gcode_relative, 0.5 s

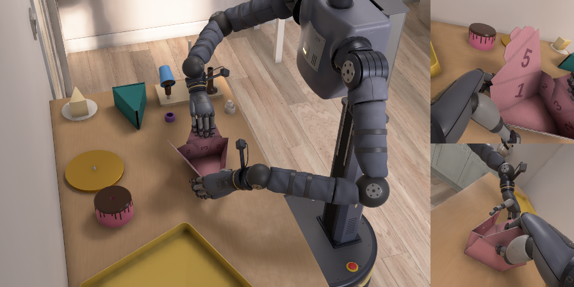R 460 7 951, 2 28 -96, 5 96 28, 0, tips 15 41 123, 21 52 124, 4 54 126, -12 55 122, -28 58 110. L 501 156 900, -1 -77 -64, -99 -6 8, 96, tips 15 19 119, 21 -103 125, 4 -93 126, -12 -93 122, -28 -95 107. Base. Camera 842 1375 2167, -21 -72 -66, -96 29 0

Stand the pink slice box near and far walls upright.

T2 G91 G1 X-16.5 Y-8.7 Z1.5 A0.5 B-4.7 C-5.2 S12.0
T2 M100 (thumb) 1.8 -46.2 -1.6
T2 M100 (index) -0.8 37.6 -5.8
T2 M100 (middle) 0.1 25.2 -2.5
T2 M100 (ring) 0.0 13.3 0.0
T2 M100 (little) 0.2 11.8 3.3
